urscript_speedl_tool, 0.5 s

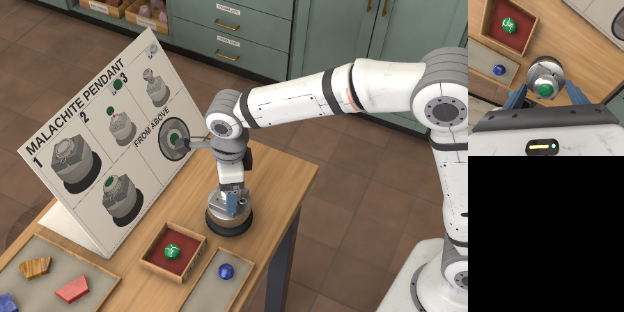R -9 938 711, 0 100 0, -13 0 99, 79. Camera 1039, 0 76 65, 100 0 0

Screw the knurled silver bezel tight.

speedl(in_tool([-0.003, -0.002, -0.055, -0.02, 0.01, 0.00]), a=5)
rq_move(70)
